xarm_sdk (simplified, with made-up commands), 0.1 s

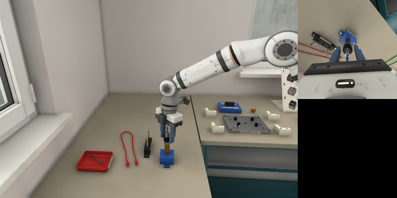R 700 -1 118, 3 2 -100, -90 44 -2, 44. Camera 424 706 603, 42 -82 -38, -89 -45 -2
arm.set_servo_cartesian([700.5, -0.5, 117.8, -178.9, 1.8, -115.9])
arm.set_gripper_position(338)

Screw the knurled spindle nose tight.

arm.set_servo_cartesian([699.6, -0.5, 112.5, -179.7, 0.4, -113.9])
arm.set_gripper_position(28)
